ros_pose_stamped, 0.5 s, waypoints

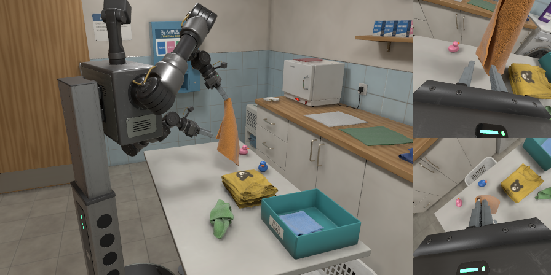R 543 -56 1190, 41 -37 -83, -70 -72 -3, 3. L 485 1 1002, 83 -36 -42, -39 -92 0, 35. Base. Camera -433 -1229 1533, 56 76 -34, 80 -60 -2
right_pose: {position: {x: 0.5433, y: -0.0560, z: 1.1897}, orientation: {x: 0.886, y: -0.365, z: 0.272, w: 0.094}}
right_gripper: {position: 0.0025}
left_pose: {position: {x: 0.4848, y: 0.0012, z: 1.0024}, orientation: {x: 0.826, y: -0.169, z: 0.527, w: 0.109}}
left_gripper: {position: 0.0349}
base: {forward: 0.0000, left: 0.0000, turn_left: 0.000}

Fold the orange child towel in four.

right_pose: {position: {x: 0.5434, y: -0.0557, z: 1.1898}, orientation: {x: 0.885, y: -0.365, z: 0.272, w: 0.095}}
right_gripper: {position: 0.0000}
left_pose: {position: {x: 0.5204, y: -0.0117, z: 0.9855}, orientation: {x: 0.826, y: -0.168, z: 0.527, w: 0.107}}
